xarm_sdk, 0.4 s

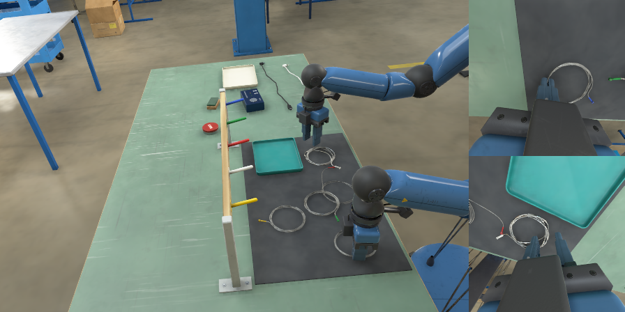R 651 -175 907, 0 0 -100, 68 -73 0, 34. L 573 267 869, 1 0 -100, -3 -100 0, 1. Camera 755 860 1614, 12 -80 -59, -99 -8 -9
right.set_servo_cartesian([650.7, -175.2, 906.5, 179.8, 0.1, 43.1])
right.set_gripper_position(303)
left.set_servo_cartesian([573.3, 267.3, 868.8, -179.7, -0.4, -1.5])
left.set_gripper_position(12)

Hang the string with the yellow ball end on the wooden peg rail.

right.set_servo_cartesian([651.0, -175.1, 906.3, 179.8, 0.1, 43.1])
left.set_servo_cartesian([555.3, 251.6, 867.6, -180.0, 0.0, -4.8])
left.set_gripper_position(202)
